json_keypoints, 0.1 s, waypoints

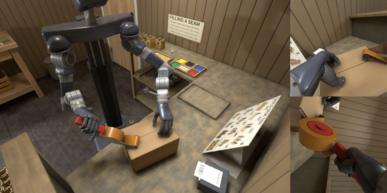R 576 -212 264, 82 -42 -39, 55 77 32, 0, tips 35 71 94, 22 56 125, 6 28 79, -9 26 75, -19 27 73. L 603 115 164, 10 -43 -90, -99 2 -11, 48, tips 15 -15 125, 21 -78 125, 4 -78 125, -13 -79 122, -27 -81 109. Base. Camera 1048 -147 862, -67 31 -67, 44 90 -3
{"right": {"points": [477.9, -160.8, 310.6, 570.4, -219.5, 260.5, 581.4, -204.1, 266.8], "thumb": [35.4, 71.5, 94.4], "index": [22.1, 56.4, 125.4], "middle": [6.1, 28.4, 78.5], "ring": [-9.1, 26.3, 75.5], "little": [-19.4, 27.3, 73.0]}, "left": {"points": [591.7, 166.7, 271.5, 569.6, 115.8, 159.9, 636.8, 114.7, 167.6], "thumb": [14.8, -15.5, 124.8], "index": [20.6, -78.3, 125.2], "middle": [4.1, -78.0, 125.1], "ring": [-12.7, -79.1, 121.6], "little": [-27.3, -81.0, 109.2]}, "base": [0.0, 0.0, 0.000]}

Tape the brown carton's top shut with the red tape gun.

{"right": {"points": [492.8, -169.1, 328.3, 599.6, -212.2, 293.0, 605.8, -193.2, 294.3], "thumb": [32.0, 84.7, 73.5], "index": [22.8, 54.5, 124.4], "middle": [6.3, 27.5, 73.6], "ring": [-9.4, 26.1, 72.2], "little": [-17.7, 27.9, 70.3]}, "left": {"points": [594.2, 167.2, 263.9, 569.2, 116.2, 152.5, 639.3, 114.5, 159.8], "thumb": [14.1, -12.4, 123.7], "index": [20.6, -78.1, 125.2], "middle": [4.2, -78.0, 125.1], "ring": [-13.8, -81.5, 122.3], "little": [-27.2, -80.6, 108.8]}, "base": [-0.2, -0.5, 0.000]}
